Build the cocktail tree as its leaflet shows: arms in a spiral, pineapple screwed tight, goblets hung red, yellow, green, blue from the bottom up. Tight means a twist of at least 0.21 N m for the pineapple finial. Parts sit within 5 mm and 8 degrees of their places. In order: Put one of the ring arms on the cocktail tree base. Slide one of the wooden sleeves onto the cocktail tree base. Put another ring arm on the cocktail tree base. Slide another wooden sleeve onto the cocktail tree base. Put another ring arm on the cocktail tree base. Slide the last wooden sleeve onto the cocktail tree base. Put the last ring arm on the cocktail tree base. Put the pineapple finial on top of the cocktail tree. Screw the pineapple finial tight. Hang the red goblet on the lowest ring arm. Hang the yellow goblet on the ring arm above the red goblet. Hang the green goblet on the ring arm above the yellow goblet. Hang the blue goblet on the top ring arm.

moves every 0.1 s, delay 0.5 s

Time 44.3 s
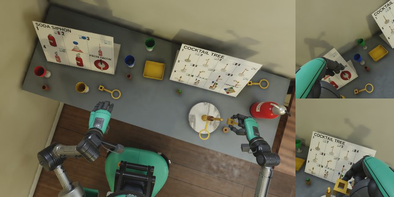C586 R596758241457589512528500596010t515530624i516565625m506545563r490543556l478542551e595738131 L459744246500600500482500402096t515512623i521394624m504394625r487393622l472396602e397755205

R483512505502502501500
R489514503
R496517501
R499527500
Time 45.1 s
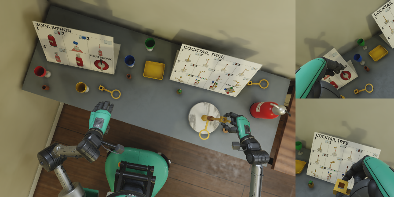C586 R589765243456588516530498595010t515530624i516565625m506545563r490543556l478542551e597740129 L459744246500600500482500402096t515512623i521394624m504394625r487393622l472396602e397755205

R500550500
R500547500
R501541500
R500528500
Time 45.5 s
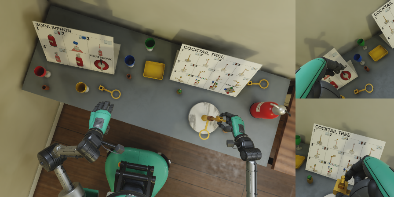C586 R589783243456588516530498595010t516530624i516565625m506545563r490543556l478542551e600746127 L459744245500600500482500402096t515512623i521394624m504394625r487393622l472396602e397755205

R500515500
R500505500
hold
hold
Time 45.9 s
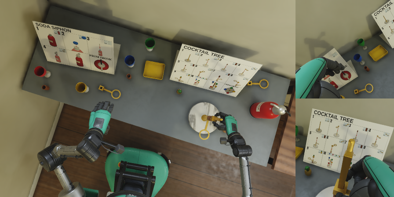C586 R589802243456588516530498595010t515530624i516565625m506545563r490543556l478542551e602752128 L459744246500600500482500402096t515512623i521394624m504394625r487393622l472396602e397755205

hold
Lm500501500
Li498500500m500515500r500508501l500501501
Li496500500m500547485r500538496l502520507
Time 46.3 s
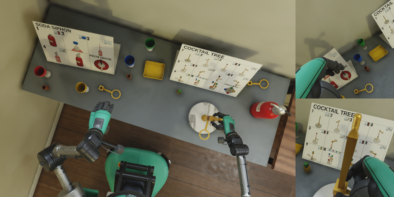C586 R589806243456588516531498595010t516530624i516565625m506545563r490543556l478542551e603753128 L459743245500600500482500402096t515512623i521394624m504394625r487393622l472396602e397755205

Li495500500m501556465r502563471l505552499
Li496500500m502544453r502555450l507563472
Lm502519463r502529450l505543453
Lr501506474l502516460
Lm501501494l500501483
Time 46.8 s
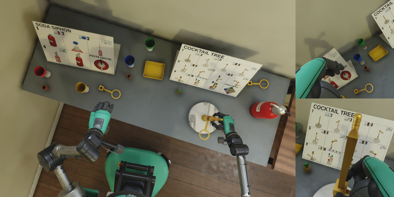C586 R589806243456588516531498595010t516530624i516565625m506545563r490543556l478542551e603753128 L459744245500600500482500402094t515512623i519394624m504412624r487405623l472400604e397755205

Lr501500498l501500497
Rt500509498i501492498 L496504502500499500500t500495501i500510501m500500499r500500496l501499497
R500501500t500501500i500499500 L487511504500498499500t500489502i500516502e482503492
Rt500499500i500501500 L476521508499496497500t500489501i500516501r500500498e467508486
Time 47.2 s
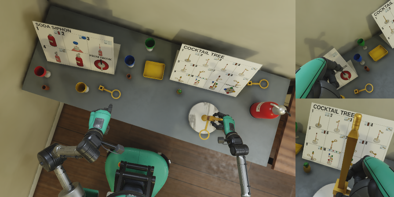C586 R589806243456588516531498595010t516530624i516565625m506545563r490543556l478542551e603753128 L459744245500600500482500402072t515512623i515395624m506456576r489460570l478462566e397755205

Rt500499500i500502500 L465529511499495495500t500487500i500513500l500500499e461515482
Rt500498500i500502500 L459535514499494495500t500490500i500511500
Rt500498500i500503500 L457536514499493495500t500489500i500505500
R503494499t500492500i500507500m500499504r500500503l500499503 L457536514500493494500t500489500i500505500
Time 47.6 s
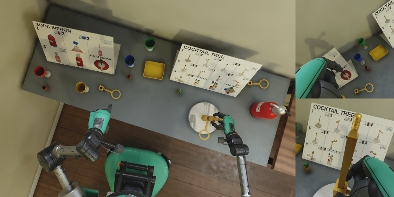C586 R589806243456588516531498595011t516529624i516565625m506545563r490543556l478542551e603753128 L457746246500600501484501401063t515508624i515404625m506456575r490460567l479461561e394756204

R508484497i500506500m500498507r500499504 L457535513500492494500t500495500i500505500l500500499
R513472495m500499509r500498507l501498506 L456535513500492494500t501483498i502520497m500500497r500499498l500500498
R518460493t499498500l501499504 L456535513500492494500t500499500i500501500m500501500r500499500l501500500
R519453492m500501505r500500504l500500503 L455535513500491493500t500492499i500506499m500501500l501500500
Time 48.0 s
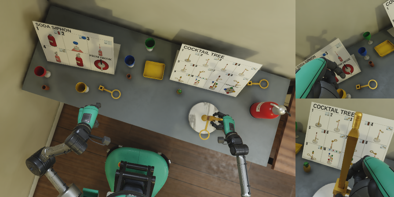C586 R589806243456588516531498595015t516527624i516568625m506545563r490543556l478542551e603753128 L442759251507600499492500400042t515494625i515418625m506456574r490460566l479461560e378764196

R519450492r500500502l500500502 L455534514500490493500t499505500i498490501m500500502r500500501l500500501
R514450488499500500500r500500502 L454533514501489492500
R506452481 L453532514502488491500
R495458471r500500502l500500501 L452531513502487491500
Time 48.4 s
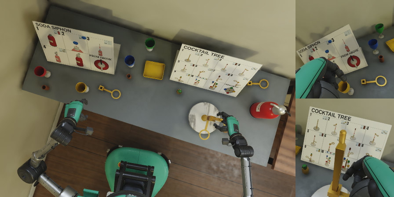C586 R594796241456588516531498595024t516520624i516574625m506543571r490541562l478540556e603753126 L424774257516599501503500400021t516480624i517431624m506456573r490459565l479461559e365773183

R485468462499500500500e504511474 L452530512503487491500
R475476461e505518474 L452530512503487490500
R466478465r500499500 L452529512504487490500
R459478472498500501500l501499501 L452530511504487491500
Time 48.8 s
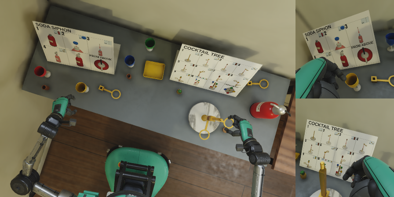C586 R600776236456588516531498595024t515520624i516574625m506544574r490541565l478540558e602750123 L406788263527596505518500402030t515484624i515422625m506456575r490459566l478461560e357775169

R456477481 L451530511504487492500
R459479488 L451530510504488493500
R466483493 L451530509504488493500
R477489497 L452531509504489493500
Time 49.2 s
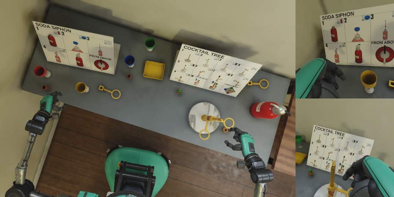C586 R590764221456588516531498595024t515520624i516574625m506544574r490541566l478540559e604756113 L386800268538591514536500407031t515485624i515422625m506456575r490459566l478461560e353773158

L452531509505489493500
R498499500 L455533510505489494500
L459535511505490495500
L469535511504492496500
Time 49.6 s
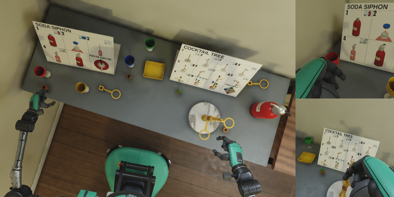C586 R574755215455588515531500595024t515520624i516574625m506544574r490540566l479539560e602753111 L366812273545585526551500414031t515485624i515422625m506456575r490459566l478461560e353772154

L481531511503494497500
L492523508
L498511504
hold
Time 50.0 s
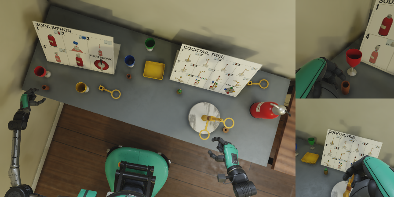C586 R572754215455588514531500595024t515520624i516574625m506544574r490540566l479539560e602751111 L347825278548579539563500423031t515485624i515422625m506456575r490459566l478461560e353775158

hold
hold
hold
L504505506500499500500
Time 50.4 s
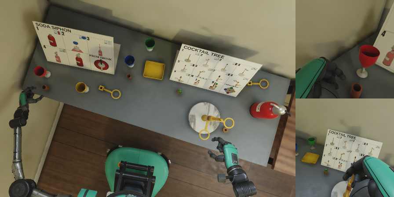C586 R572754215455588514531501595024t515520624i516574625m506544574r490540566l479539560e602751111 L342835281548577543567500426031t515485624i515422625m506456575r490459566l478461560e355779162

L507510512
L509517516
L508519516t500497500i500503500
L507518511t500495500i500505500
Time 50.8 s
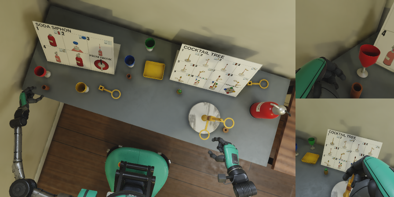C586 R572754215455588514531500595024t515520624i516574625m506544574r490540566l479539560e602751111 L342835281548577543567500426031t515485624i515422625m506456575r490459566l478461560e355779162

L504513506
L502507502t500496500i500504500
Lt500497500i500504500m500500499
R500500500 Lt500500501i500502500
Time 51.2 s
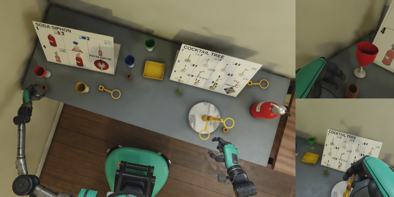C586 R572754215455588514531501595024t515520624i516574625m506544574r490540566l479539560e602751111 L345841287547577543568500426031t515485624i515422625m506456575r490459566l478461560e357784168

Lt500499500i500502500
Lt501494499i501506499m500500499r500500498l501500498
Lt500496500i500505500m500500501r500501500l501500500
Lt500492500i500509500
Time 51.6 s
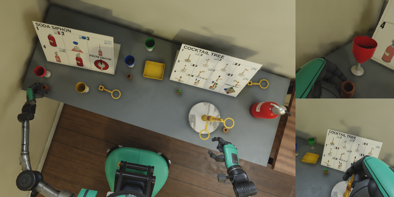C586 R572754215455588514531500595024t515520624i516574625m506544574r490540566l479539560e602751111 L346844289547577544568500427023t515479624i515427625m506456574r490459566l478461560e359786170

Lt500501500i500499500m500500501r500500501l500500501
Lt500495499i500505499m500500499r500500499l500500499
Lt500491498i501508498m500500497r500500497l500500497
Lt501489498i501510498
Lm500500497r500500497l501500497
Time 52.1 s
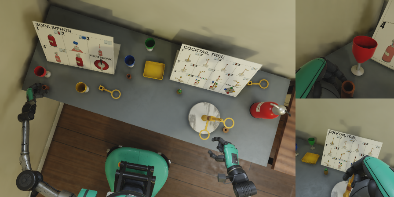C586 R572754215455588514531500595024t515520624i516574625m506544574r490540566l479539560e602751111 L346844289547577544568500427016t515475624i515432625m506457574r490460565l479461559e359786170

Lt501490498i502510497m500500497r500500497l501499498
Lt501490498m500500497l501499498
Li501511497m500500497r500500497l500500498
hold
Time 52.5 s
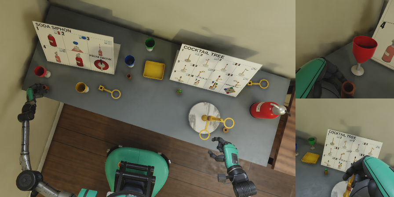C586 R572754215455588514531501595024t515520624i516574625m506544574r490540566l479539560e602751111 L346844289547577544568500427012t515473624i515435625m506456572r490460564l479461558e359786170

L500497500t501489497m500500497r500500497l500500498
L500487500
L502475499
L512465495500502500500m500500497r499499499l500499499
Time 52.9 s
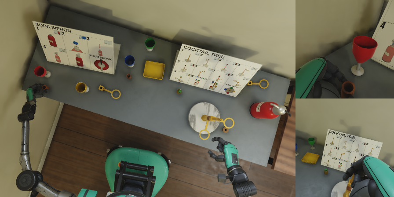C586 R572754215455588514531500595024t515520624i516574625m506544574r490540566l479539560e602751111 L346844289547577544568500427012t515473624i516435625m507456569r491460561l479460555e359786170

L526462489500504500500
L537463485500506500500
L544468482500508500500m500499499r500499499l500499499
L548472481500509500500
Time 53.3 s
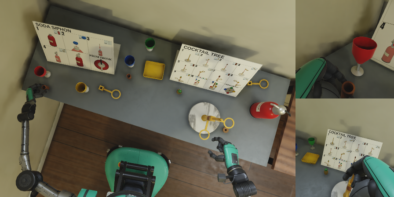C586 R572754215455588514531501595024t515520624i516574625m506544574r490540566l479539560e602751111 L346841289547577544568500427012t515472624i515435625m507456566r491460558l479460553e358784169

L549474480499509499500
L549475480499509499500r500498499
L549475480500509499500
L550475480500509499500
